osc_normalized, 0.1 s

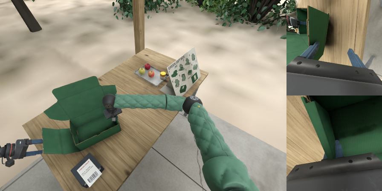R 779 -163 27, 1 -1 -100, 7 100 -1, 9. L 813 276 87, -6 -74 -67, 5 67 -74, 93. Base. Camera 244 -53 843, 56 -37 -74, -56 -83 -1

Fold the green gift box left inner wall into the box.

[0.000, -0.002, 0.000, 0.000, 0.000, 0.000, 1.00, -0.006, -0.070, 0.036, -0.014, 0.000, 0.001, -0.99, 0.000, 0.000, 0.000]
